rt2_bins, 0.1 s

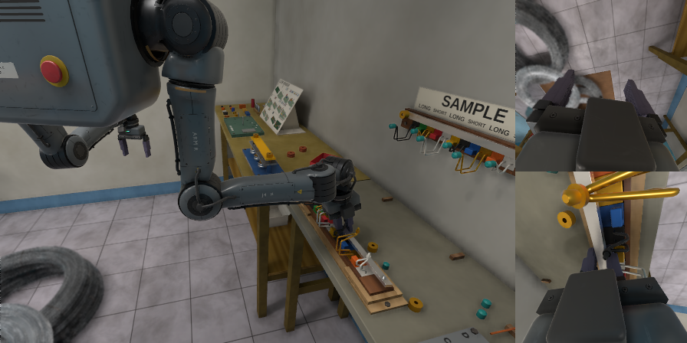R 179 -602 863, 10 -24 -97, -37 89 -26, 21. L 505 238 912, 0 0 -100, 0 -100 0, 94. Base. Camera -493 -440 1387, 88 13 -46, 15 -99 0

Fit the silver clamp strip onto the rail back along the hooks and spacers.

0 128 128 128 128 128 128 158 128 128 128 128 128 128 0 128 128 128
